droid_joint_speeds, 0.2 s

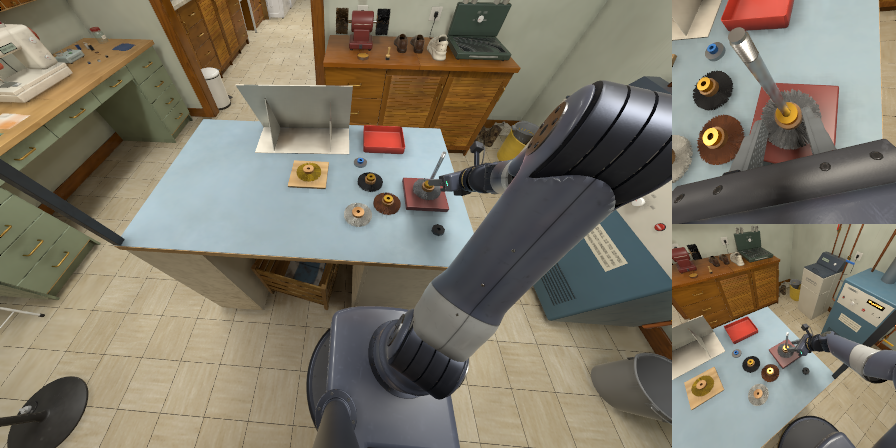R joints 30 35 95 64 39 80, 570 -148 954, 65 28 -71, 38 -92 -1, 43. Torso joints 478. Base. Head 4 56. Camera 11 158 1492, 56 4 -83, 7 -100 0

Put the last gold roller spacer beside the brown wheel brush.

[-0.12, 0.26, -0.10, 0.22, -0.15, -0.18, 0.62, 0.000, 0.000, 0.000, 0.00, 0.00, 0.00]
